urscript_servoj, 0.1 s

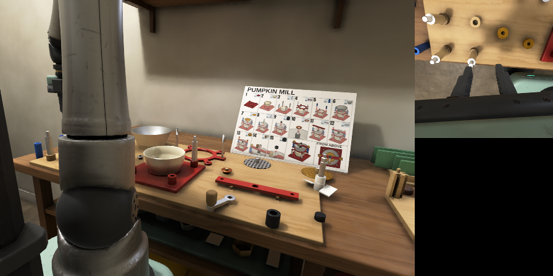R joints -28 9 31 102 -5 71 50, 287 363 973, 0 -1 -100, 18 -98 1, 38. Torso joints 358. Base. Camera -199 -274 1117, 89 37 -26, 39 -92 5
servoj([-0.4909, 0.1552, 0.5422, 1.7724, -0.0895, 1.2462, 0.8717])
rq_move(167)
set_torso([0.358])
set_base([0.000, 0.000, 0.0000])

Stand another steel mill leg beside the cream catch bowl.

servoj([-0.5266, 0.1998, 0.5627, 1.7614, -0.1115, 1.2137, 0.8789])
